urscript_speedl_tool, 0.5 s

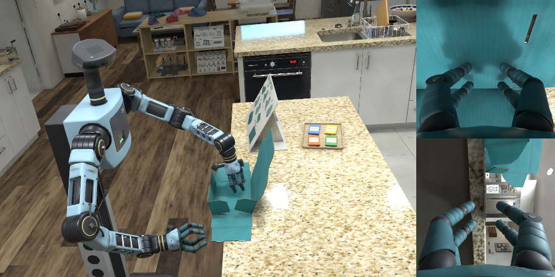R -132 1051 1212, 98 0 18, 0 -100 0, 34, tips 19 -25 131, 19 25 131, -19 25 131, -19 -26 131. L 31 1032 1500, 20 98 -2, 10 0 100, 44, tips 18 30 131, 19 -30 131, -19 -30 131, -19 30 131. Base. Camera 1969, -5 46 88, 99 10 0

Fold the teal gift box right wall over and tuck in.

speedl(in_tool([-0.021, 0.000, 0.078, 0.00, 0.00, 0.00]), a=5) # right
rq_move(242) # right
set_thumb([0.000, 0.019, -0.004]) # right
set_index([0.000, -0.024, -0.005]) # right
set_middle([0.000, -0.023, -0.005]) # right
set_ring([0.000, 0.024, -0.005]) # right
speedl(in_tool([0.000, 0.000, 0.000, 0.00, 0.00, 0.00]), a=5) # left
rq_move(144) # left
set_thumb([0.002, -0.002, -0.001]) # left
set_index([0.000, 0.000, 0.000]) # left
set_middle([0.000, 0.000, 0.000]) # left
set_ring([0.000, 0.000, 0.000]) # left
set_base([0.000, 0.000, 0.000])
